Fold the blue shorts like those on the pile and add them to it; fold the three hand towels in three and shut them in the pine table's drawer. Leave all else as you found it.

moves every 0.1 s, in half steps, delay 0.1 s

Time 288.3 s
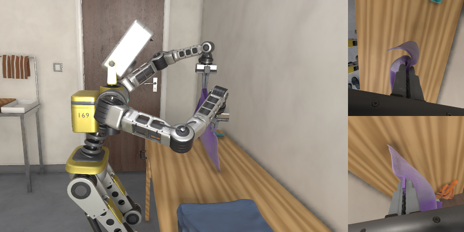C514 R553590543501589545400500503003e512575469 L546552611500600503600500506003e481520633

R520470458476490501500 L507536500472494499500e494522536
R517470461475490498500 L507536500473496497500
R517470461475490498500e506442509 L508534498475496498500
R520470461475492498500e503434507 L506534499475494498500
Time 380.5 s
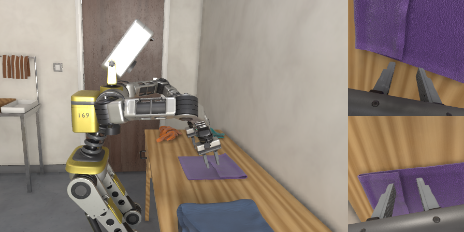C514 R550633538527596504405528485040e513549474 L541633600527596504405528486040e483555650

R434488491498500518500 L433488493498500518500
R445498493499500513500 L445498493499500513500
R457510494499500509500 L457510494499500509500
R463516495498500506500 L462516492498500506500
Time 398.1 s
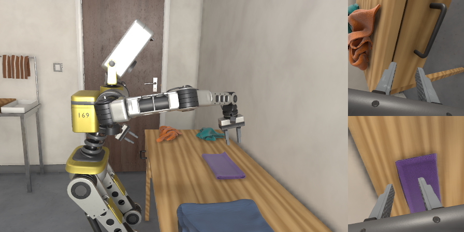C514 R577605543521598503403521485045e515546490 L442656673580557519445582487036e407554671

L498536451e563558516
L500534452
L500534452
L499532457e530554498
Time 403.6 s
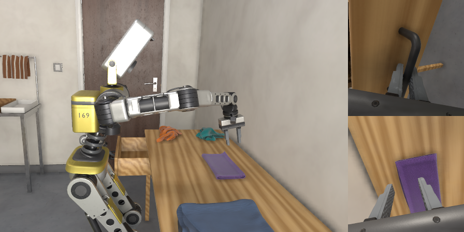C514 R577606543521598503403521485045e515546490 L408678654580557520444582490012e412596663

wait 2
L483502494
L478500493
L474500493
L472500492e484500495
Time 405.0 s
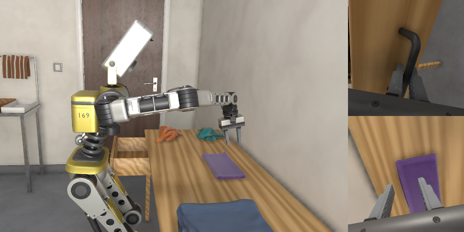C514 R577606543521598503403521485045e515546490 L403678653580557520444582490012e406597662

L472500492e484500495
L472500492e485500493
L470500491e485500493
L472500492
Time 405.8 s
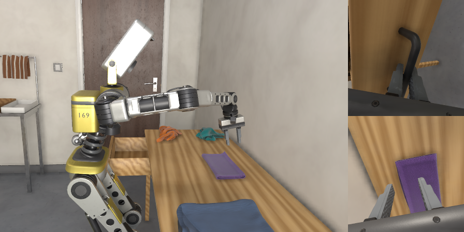C514 R577606543521598503403521485045e515546490 L398678652580557520444582490012e403597660

L472500492
L472500492
L472500492
L472500492
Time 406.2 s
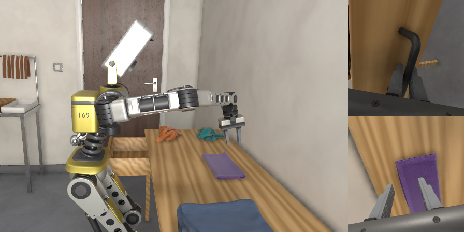C514 R577606543521598503403521485045e515546490 L395678652580557520444582490012e401598659

L472500492
L472500492
L472500492
L472500492
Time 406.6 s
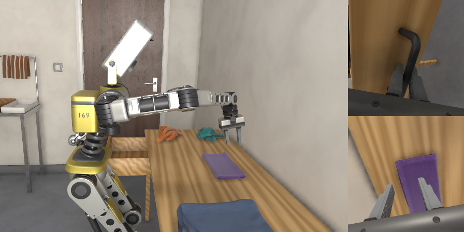C514 R577606543521598503403521485045e515546490 L393678652580557520444582490012e400599657

L472500492
L472500492
L472500492
L472500492
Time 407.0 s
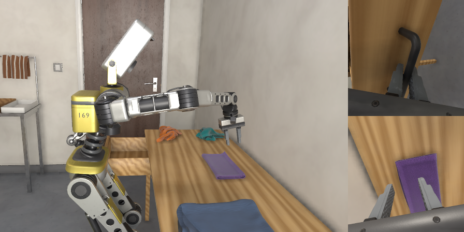C514 R577606543521598503403521485045e515546490 L390678651580557520444582490012e398600656

L472500492
L472500492
L472500492
L472498492e483494494
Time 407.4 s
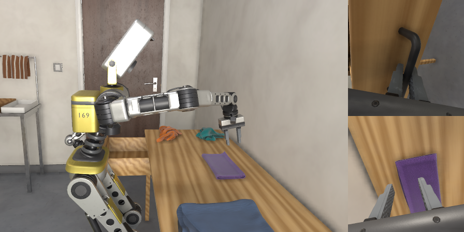C514 R577606543521598503403521485045e515546490 L387678651580557520444582490012e397600655

L475498491e483494494
L472498492e485498493
L472498492e487502491
L472498492e488502490
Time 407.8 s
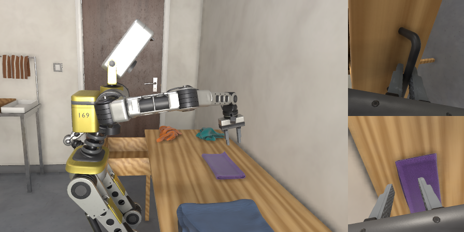C514 R577606543521598503403521485045e515546490 L385678650580557520444582490012e394600654

L472498492
L472498492
L472498492
L472498492
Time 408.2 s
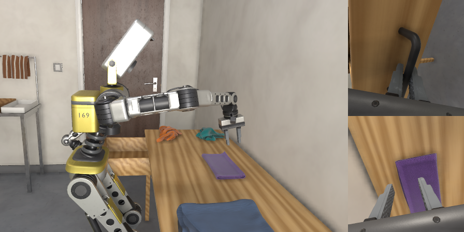C514 R577606543521598503403521485045e515546490 L383678650580557520444582490012e393601652

L472498492
L473498490
L475498491
L473498490
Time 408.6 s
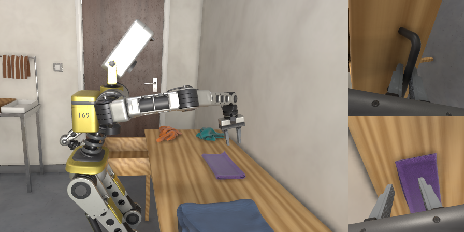C514 R577606543521598503403521485045e515546490 L381678650580557520444582490012e391601651

L472498492
L472498492
L468498491
L499500497499500502500
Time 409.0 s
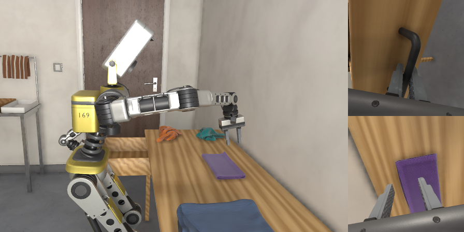C514 R577606543521598503403521485045e515546490 L380678650580557520444582490012e390602649

hold
hold
L497500498497498501500
hold
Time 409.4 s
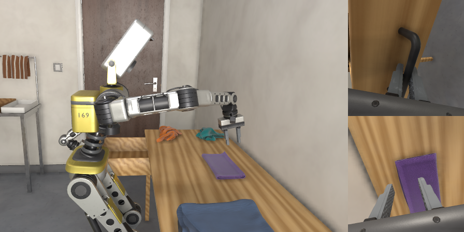C514 R577606543521598503403521485045e515546490 L380678650580557520444582490012e391601650

hold
L499498494496498502522
hold
hold
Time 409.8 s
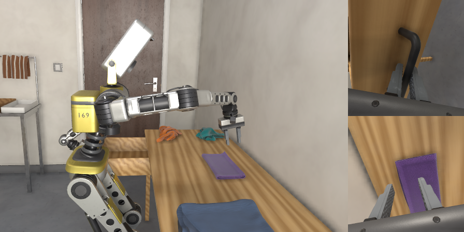C514 R577606543521598503403521485045e515546490 L380678649579558519443581489034e391601651

hold
L489494498
L474482496e482488495
L462472492e475484491
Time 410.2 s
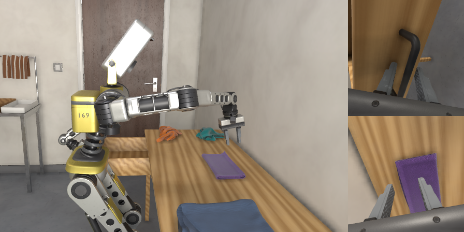C514 R577606543521598503403521485045e515546490 L377676648579558519443581488034e389600650

L459468490e474486488
L470462507501498498516
L490446539502496494500
L504434564503494492500
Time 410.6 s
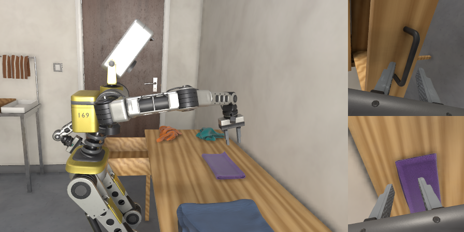C514 R577606543521598503403521485045e515546490 L371667651580557521444582488050e386596651

L508432569502492489500e507454533
L508432569503492488500e501444529
L508432569505492489500e496438526
L528444560504492490512e511444531
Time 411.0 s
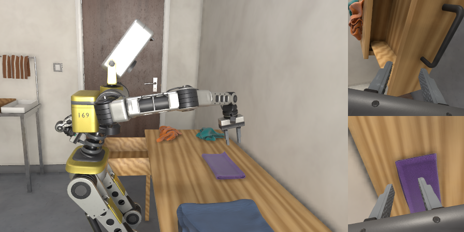C514 R577606543521598503403521485045e515546490 L373652666582550527452587487050e387584658

L563468542502492489500e537460538
L587486531503492488500
L593488529506492487500
L593488529504492486500
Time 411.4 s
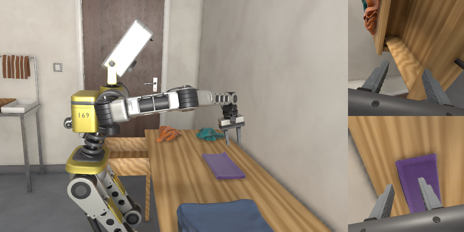C514 R577606543521598503403521485045e515546490 L389647674584542533460591487062e396577666

L593488529503492488500
L593488529503492488500
L593488529503492488500
L593488529505492489500
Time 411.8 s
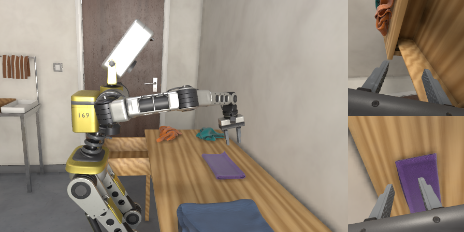C514 R577606543521598503403521485045e515546490 L409644680586533540469594487062e407571671

L592488527505492489500
L592488527503492488500
L593488529503492488500
L571490522503494492500
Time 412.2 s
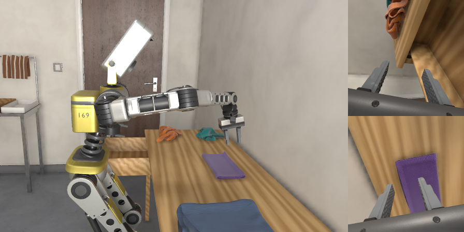C514 R577606543521598503403521485045e515546490 L432641687585524547480597488062e416566674

L534496510
hold
hold
hold
L535486482501500498500
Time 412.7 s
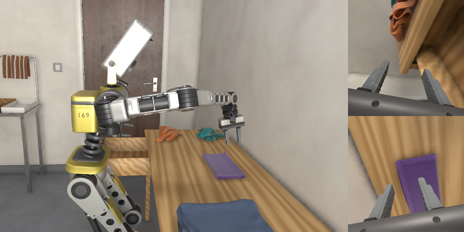C514 R577606543521598503403521485045e515546490 L434641688585523547480597488062e418564674

L572472465
L590466460501500498500
L587468460
L585468459
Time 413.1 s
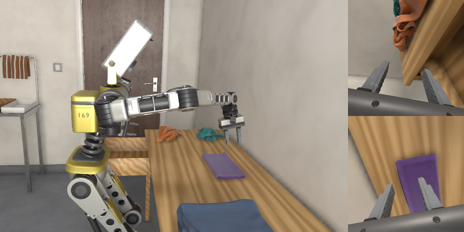C514 R577606543521598503403521485045e515546490 L449636681585522548481598489062e425557675

L586468458501502498500
L588468459
L587468460501502498500
L584476461
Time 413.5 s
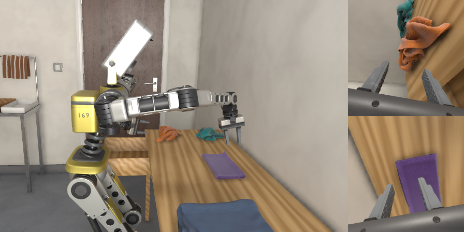C514 R577606543521598503403521485045e515546490 L470628671586521547482598490062e429550674

L584484461501500498500
L581486462
L581486462
L581488462
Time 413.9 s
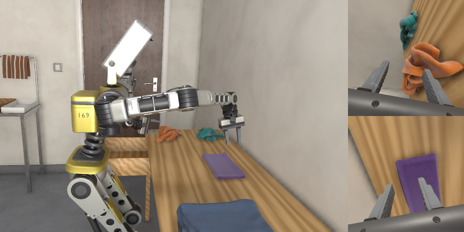C514 R577606543521598503403521485045e515546490 L486625664586520548482598490062e427553674

L583488463
L583488463
L582488460
L581488462
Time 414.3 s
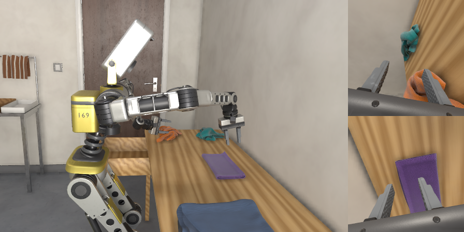C514 R577606543521598503403521485045e515546490 L504622656586520548482598490062e420570674

L582488464
L583488463
R500502500500500500517 L582490464499502502500
R492514502 L576498477496504514500
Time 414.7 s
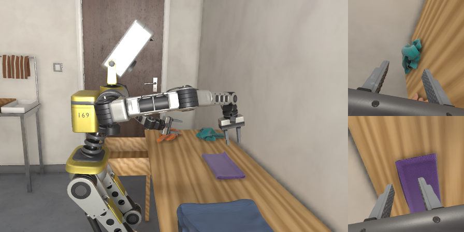C514 R577606543521598503403521485050e515546490 L522619648586520547483598490062e423594667

R485526505501500503500 L571508493491506525500
R481532507 L568510501491508530500
R481532507499500502500 L567510502491510530500
R481532507499500502500 L565508501490510531500
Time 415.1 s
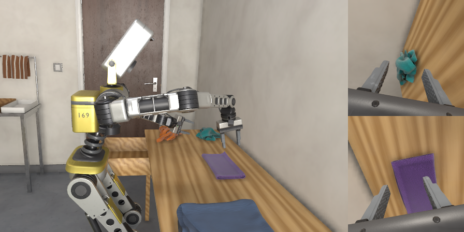C514 R574611544520598503403520485062e515548489 L538620647583538542465593486062e434598664

R481532507500500504500 L564508500490508531500
R481532504 L564508500490508531500
R481530504 L560508495488508530500
R485526505 L536510466489510529500
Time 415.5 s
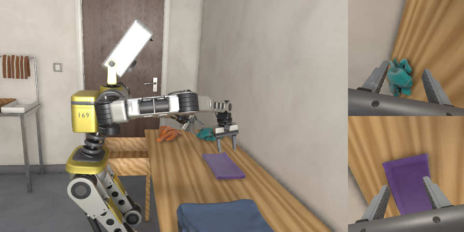C514 R569618545518598502403518485062e515550488 L552622647574559533444581482062e449598661

R487522506 L511514434491510530500
R488520504 L498518421491508530500
R488522504 L497518420491508530500
R488522504 L497518420490508531500
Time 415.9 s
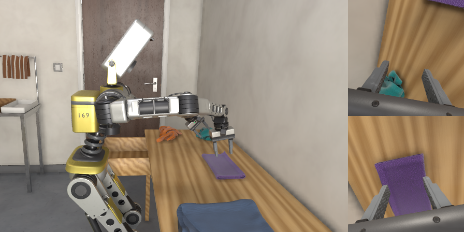C514 R567623546518598503403518485062e515552488 L555625633561576523427565480062e462600654

R488520504 L497516420490508531500
R489520502 L497516420491508530500
R488522504 L498516421491508530500
R488522504 L498516421491508530500
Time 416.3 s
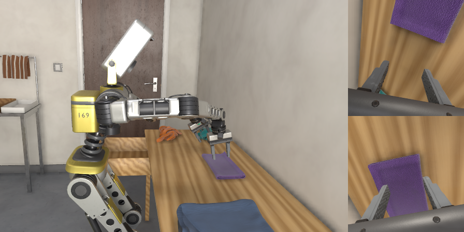C514 R564627547518598503403518485062e516554488 L554628616543589514413545481062e474600644

R488520504 L497514420489508529500
R488520504 L494514420488508530500
R488518504 L495512426491508530500
R493512503 L498506454
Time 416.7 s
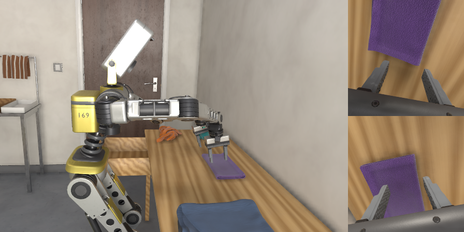C514 R561632548518598503403518485062e516555488 L554631599522597504404523484062e484599631

L501502484497502505500
hold
L500500500500500500500
R500502500499500502497 L500502500
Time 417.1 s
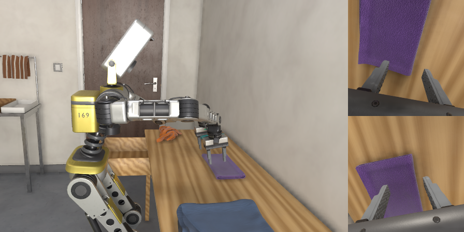C514 R561633548518598503403518485062e516555488 L554632595517598502403517485062e485599630

R503516499499500502497 L504516500
R506532499 L506534502
R508540498 L507542500
R507538500 L507542500
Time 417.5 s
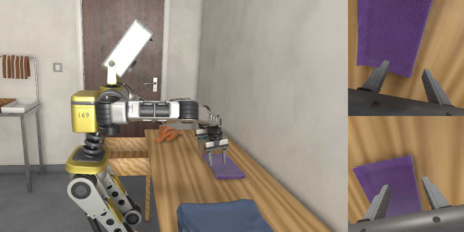C514 R562637548517599502403517485059e516559490 L554637595517598503403517485062e484600629

R507538500502498501500 L510540499
R506536499 L507538500
R504522500 L504524500
hold
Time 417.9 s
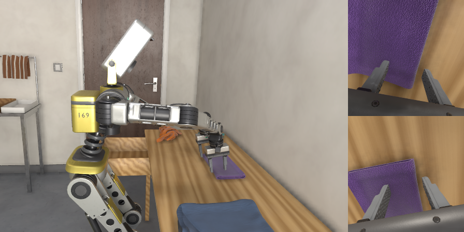C514 R563645548516599503403516485059e516564491 L556645595517598503403517485062e484602627

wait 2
L500500500
hold
R501500498 L500502500
R501502498 L500504500
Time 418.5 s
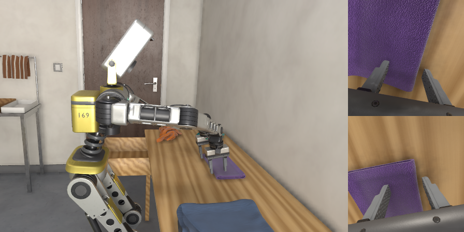C514 R563645548516599503403517484059e516564491 L556645595518598503403518485062e484602627

R500504500 L500506500
L501508498
R500502500 L503508499
R500504500 L502508501
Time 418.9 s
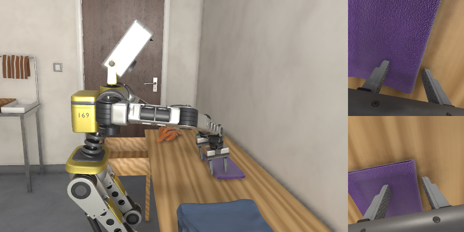C514 R563646548516599503403517485059e516564491 L556647595518598503403518485062e484603627

R500506500 L502506501
R500506500 L500506500
L501506498
R502502501 L502508501
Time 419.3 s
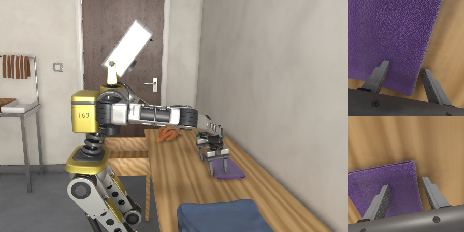C514 R563647548516599503403517484059e516565492 L557648595518598503403518485062e483603626

R502502501 L502508501
R500504500 L502508501
L502510501
L502510501500500500497
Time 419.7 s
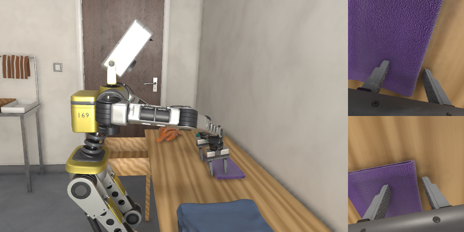C514 R563647548516599503403517484059e516565492 L557649595517598503403517485062e484603626

L502510501501500498497
hold
hold
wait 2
R502500501500500500486 L502508501501500498486
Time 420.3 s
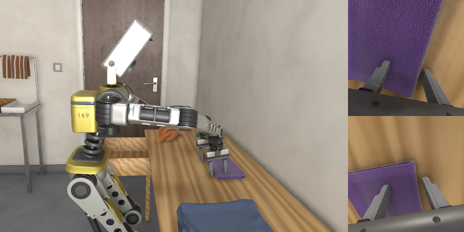C514 R563647548516599503403517485059e516565492 L557649595517598503403517485059e484603626

hold
L500504500500500500497
R500502500
R500504500500500500485 L500504500500500500490
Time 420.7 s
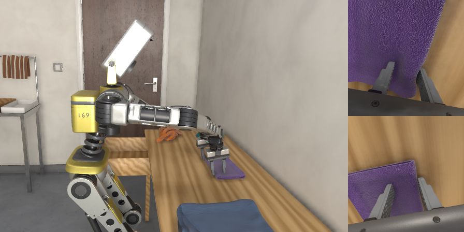C514 R563647548516599503403517485045e516565492 L557649595518598503403518485043e484603626

L499506502500500500490
R502504501 L497506501500500500497
R502504501 L497506501
hold
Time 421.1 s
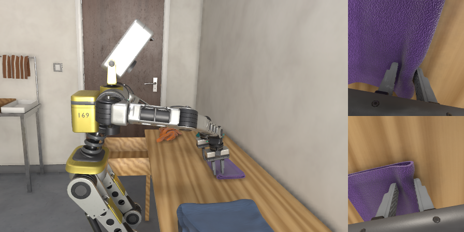C514 R564648548516599503403517485030e516566492 L557649595519598503403519485031e483603626

R500504500
R501504498500500500490 L497508501501500503490
R501504498500500500490 L497508501501500503490
R500504500500500500494 L497508501499500502492
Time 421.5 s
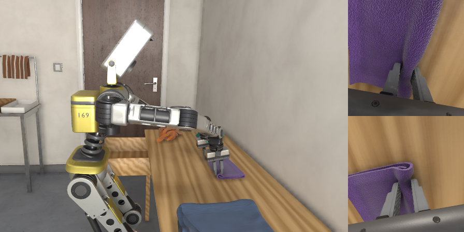C514 R563648548517599503403517485021e516566492 L557649595519598503403519485022e483603626

hold
hold
R503506499
L497508501
hold
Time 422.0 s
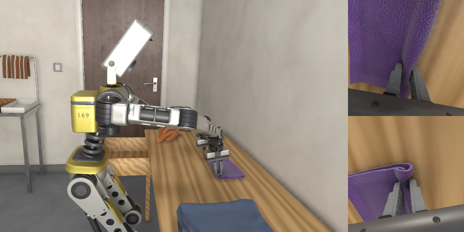C514 R564649548517599503403517485015e516566492 L557649595519598503403519485016e483603626

L497508501501500503496
L497508501501500503508
R500504500500500500492 L497508501501500503490
R500506500500500500492 L497508501501500503492
R503506499 L494510501500500504494
L496510502500500504494
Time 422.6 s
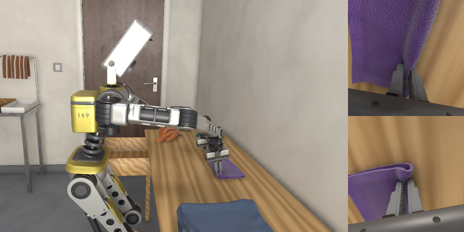C514 R564649548517598503403517485008e516566492 L557648595519598503403519485011e484603626

L496510502501500503494
hold
hold
hold
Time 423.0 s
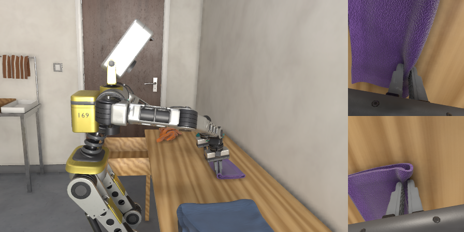C514 R564649548517598503403517485008e516566492 L557648595519598503403519485011e484603626

hold
hold
L496508502
hold
L496510502
hold
hold
L496508502
hold
L496510502
R501508498
R501506498
L496508502
hold
hold
hold
R501508498
hold
R501506498
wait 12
R501508498
hold
R501506498
hold
hold
hold
hold
hold
R501508498
hold
R501506498
hold
hold
hold
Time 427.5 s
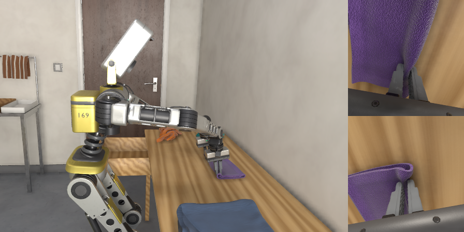C514 R564649548517598503403517485008e516566492 L557648595519598503403519485011e483603626

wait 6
R501504498 L498506503
R501498498 L499502502
R503492499 L499494502
R504486500 L501488503
R504482500 L502482504
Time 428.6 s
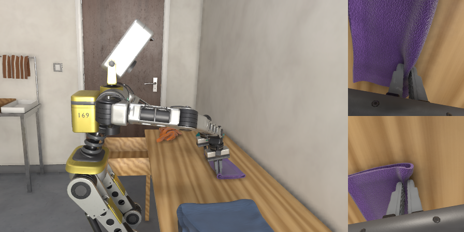C514 R564646548517599503403517485007e516565492 L557646595518598503403518485011e484602626

R503480499 L503480502
R503480499 L502480501
R504478500 L503478499
R506474502 L506472502
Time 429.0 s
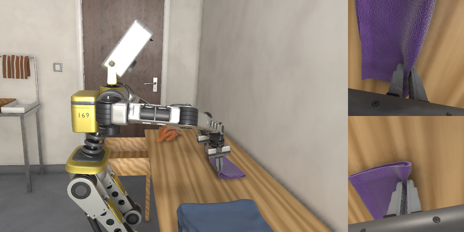C514 R565642548517599503403517485006e516563491 L558642595518598503403518485011e485601627

R507468500 L509468501
R509466501 L511466502
R511466502 L511466502
R509466501 L509466501
